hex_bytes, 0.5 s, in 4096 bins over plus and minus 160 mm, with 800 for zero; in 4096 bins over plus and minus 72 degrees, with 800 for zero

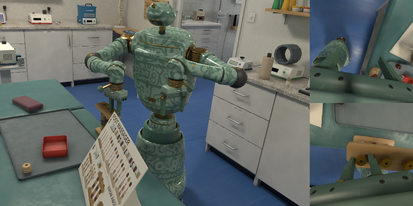R -147 592 1325, -1 100 0, -80 -1 59, 35. L 120 516 1211, 0 100 0, -83 0 -56, 95. Base. Camera 1463, 3 37 93, 100 -8 0

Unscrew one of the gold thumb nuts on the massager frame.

8038007F37FE7F9E66AF280080080080080080022E800800800
